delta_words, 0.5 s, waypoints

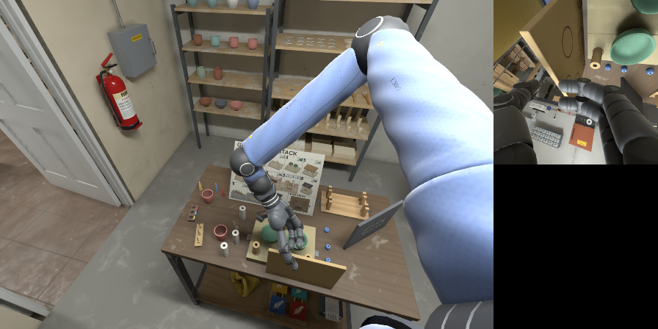R 174 711 354, 52 74 -43, 42 23 88, 38, tips 0 -76 177, 15 -16 152, -15 -16 152. Base. Camera 905, 0 68 73, 100 0 0

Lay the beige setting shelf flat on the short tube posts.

R left 1 down 50 near 4 tipaway 0 close 2t500503499i500500500m500500500 B500500500
